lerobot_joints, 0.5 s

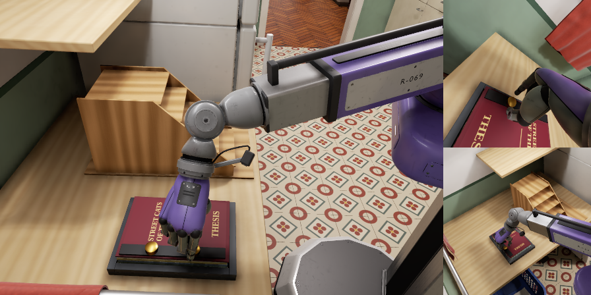R joints -39 79 94 35 -64 -73, 454 465 71, 1 0 -100, -19 98 -1, 16, tips 15 22 122, 15 70 123, 6 36 87, -9 32 78, -18 32 70. Torso joints 699. Base. Camera 288 774 576, 29 -73 -62, -92 -40 4
{"j1.pos": -39.4, "j2.pos": 79.4, "j3.pos": 94.3, "j4.pos": 35.3, "j5.pos": -64.2, "j6.pos": -73.3, "grip.pos": 17, "thumb_x.pos": 15.2, "thumb_y.pos": 22.3, "thumb_z.pos": 122.1, "index_x.pos": 15.1, "index_y.pos": 70.0, "index_z.pos": 123.1, "middle_x.pos": 6.0, "middle_y.pos": 36.3, "middle_z.pos": 86.7, "ring_x.pos": -8.8, "ring_y.pos": 31.6, "ring_z.pos": 78.1, "little_x.pos": -18.3, "little_y.pos": 32.4, "little_z.pos": 69.9, "t1.pos": 698.7, "forward.pos": 0.0, "left.pos": 0.0, "turn_left.pos": 0.0}

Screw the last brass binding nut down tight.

{"j1.pos": -39.1, "j2.pos": 79.8, "j3.pos": 174.1, "j4.pos": 36.1, "j5.pos": -89.2, "j6.pos": -106.0, "grip.pos": 15, "thumb_x.pos": 15.1, "thumb_y.pos": 24.4, "thumb_z.pos": 122.1, "index_x.pos": 15.0, "index_y.pos": 70.4, "index_z.pos": 123.2, "middle_x.pos": 6.0, "middle_y.pos": 36.3, "middle_z.pos": 86.6, "ring_x.pos": -8.7, "ring_y.pos": 31.2, "ring_z.pos": 77.4, "little_x.pos": -17.8, "little_y.pos": 32.2, "little_z.pos": 70.4, "t1.pos": 698.7, "forward.pos": 0.0, "left.pos": 0.0, "turn_left.pos": 0.0}
